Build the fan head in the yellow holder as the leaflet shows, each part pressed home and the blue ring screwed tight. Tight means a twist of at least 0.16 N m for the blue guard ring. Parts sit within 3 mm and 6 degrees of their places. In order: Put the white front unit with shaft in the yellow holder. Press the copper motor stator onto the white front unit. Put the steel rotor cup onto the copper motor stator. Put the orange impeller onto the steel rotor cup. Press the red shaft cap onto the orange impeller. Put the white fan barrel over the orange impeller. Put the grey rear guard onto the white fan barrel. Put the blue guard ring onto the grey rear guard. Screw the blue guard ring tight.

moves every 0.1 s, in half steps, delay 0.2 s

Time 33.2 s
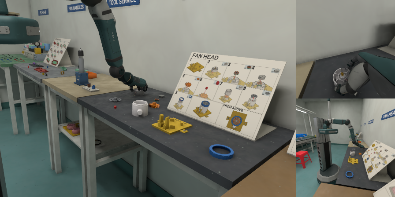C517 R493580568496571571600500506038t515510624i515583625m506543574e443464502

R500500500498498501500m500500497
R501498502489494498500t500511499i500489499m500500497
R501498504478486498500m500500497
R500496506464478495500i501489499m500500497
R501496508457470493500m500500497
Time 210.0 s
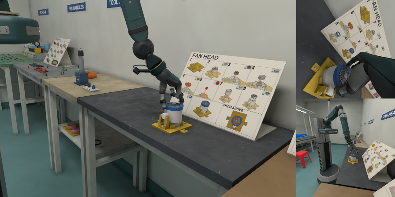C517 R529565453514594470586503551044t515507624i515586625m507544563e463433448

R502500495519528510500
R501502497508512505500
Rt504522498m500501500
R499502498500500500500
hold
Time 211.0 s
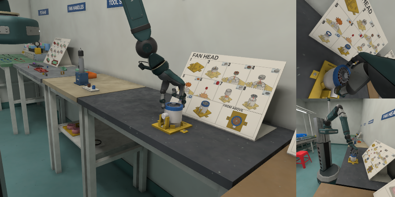C517 R529565453500599487597503525044t514507624i516586625m507545563e463433446

R499502498
hold
R499502498503504501500
R500502496510516503500
R500502494519528504500
R500502494514522503500
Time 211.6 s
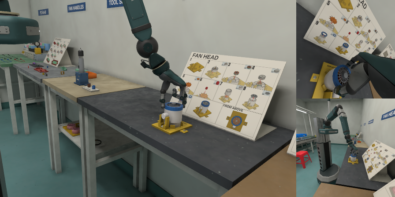C517 R529565453499599490598503521044t514507624i516586625m507545563e463433446

Rt507522498i500478498
hold
hold
R500502494511518500500
R499502492520530501500
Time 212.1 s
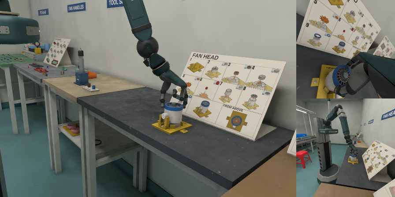C517 R530565453497600498600503508044t514507624i515586625m507545563e463433445

R500502494515524501500
hold
hold
R498502494511518500500
R497502493519530499500t508521498
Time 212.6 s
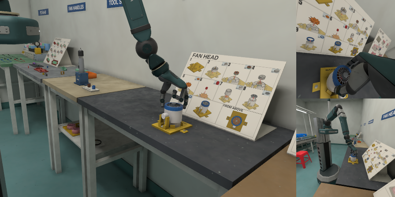C517 R530565453498600508600503494043t514507624i515586625m507545563e463433444

R497502493515524499500
hold
hold
R499500496486480503500
R500498500472460504500
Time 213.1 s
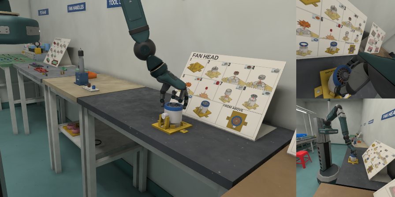C517 R530565453501598518598503481043t514508624i516587625m507545563e463433444

R500498500479470501500
R499498498492490501500
Rt500520499
R501500497t498520499
Rt498515499i501483499
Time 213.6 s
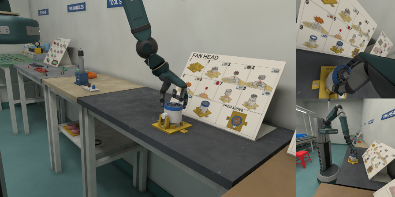C517 R529565453497600504600503501043t521508624i514586625m507545563e463433444

Rt500505500i501494500
Rt501499500i500501500
R499500498t501497500i500504500
Rt501496500i500505500
Rt497491500i501509500m500499505
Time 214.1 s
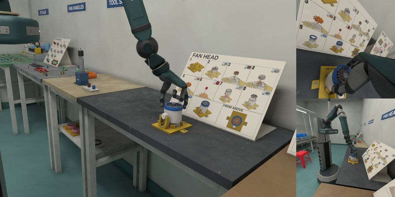C517 R529565452497600504600503500046t521505625i514588625m507545563e463433444

Rt495493500i501506500m500499506
Rt495496500i501503500m500500506
Rm500500506
Rt498501500m500499505
R501498502m500499504
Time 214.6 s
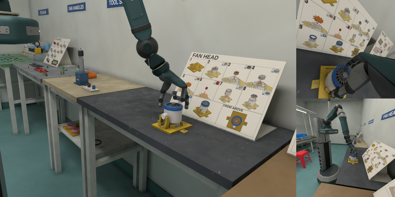C517 R529565452497600504600503500057t517498625i515596625m507544569e463433444

R501494502
R500488500
R497476499
R500460500
R500436500
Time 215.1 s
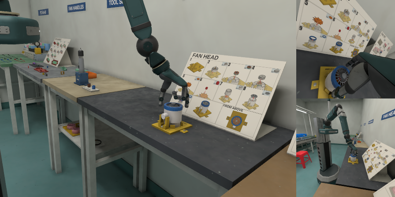C517 R529563452497600504600503500056t516499625i515596625m507543574e463432444

R495418498
R477416496
R459424494
R456440496
R458456497
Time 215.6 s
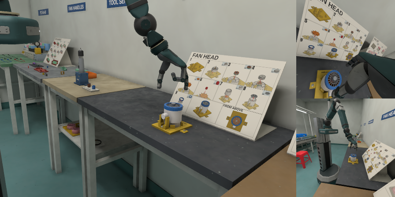C517 R525543451497600504600503500056t516499625i515596625m507543574e452414443

R469472497
R482484498
R491492499
R494494500
hold
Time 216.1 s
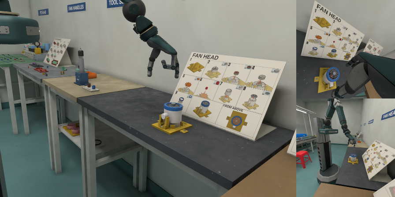C517 R518535451497600504600503500056t516499625i515596625m507543574e446407443

hold
hold
hold
hold
hold
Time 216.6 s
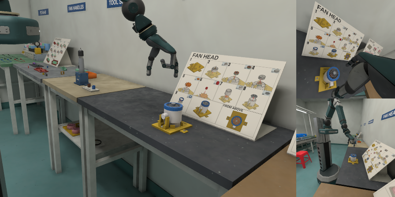C517 R517535451497600504600503500056t516499625i515596625m507543574e445406443

hold
hold
hold
hold
hold
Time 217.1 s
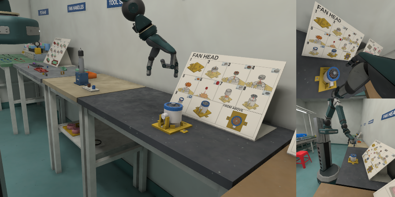C517 R517535451497600504600503500056t516499625i515596625m507543574e445406443

done
